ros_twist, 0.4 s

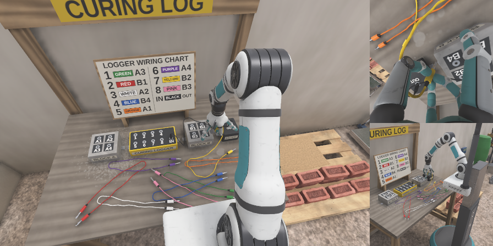R 573 -105 130, 1 -10 -99, 100 9 0, 9, tips 0 -13 132, 89 -29 145, 7 9 131, -8 11 132, -100 -32 140. Base. Camera 19 172 896, 63 -12 -76, -18 -98 0

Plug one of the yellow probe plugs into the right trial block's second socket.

twist: {linear: {x: 0.145, y: 0.059, z: 0.041}, angular: {x: -0.16, y: -0.02, z: -0.04}}
gripper: {position: 0.000}
thumb: {thumb_x: 0.000, thumb_y: 0.000, thumb_z: 0.000}
index: {index_x: 0.000, index_y: 0.000, index_z: 0.000}
middle: {middle_x: 0.000, middle_y: -0.003, middle_z: -0.002}
ring: {ring_x: 0.000, ring_y: 0.000, ring_z: 0.000}
little: {little_x: 0.000, little_y: 0.000, little_z: 0.000}
cmd_vel: {linear: {x: 0.000, y: 0.000}, angular: {z: 0.000}}
